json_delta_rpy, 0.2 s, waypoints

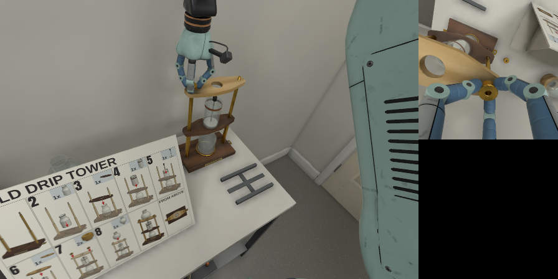R 555 -60 338, 0 1 -100, 14 99 1, 21, tips 0 -19 145, 17 8 145, -15 11 145. Base. Camera 118 194 657, 54 -43 -72, -51 -85 13

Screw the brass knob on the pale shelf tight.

{"arm": {"position": {"x": 0.0, "y": 0.0, "z": 1.0}, "rotation": {"roll": 0.0, "pitch": 0.0, "yaw": -28.5}, "grip": 0.04, "thumb": {"thumb_x": 0.0, "thumb_y": 22.8, "thumb_z": -12.9}, "index": {"index_x": -30.1, "index_y": -14.7, "index_z": -21.9}, "middle": {"middle_x": 28.8, "middle_y": -20.5, "middle_z": -23.0}}, "base": {"forward": 0.0, "left": 0.1, "turn_left": 0.0}}
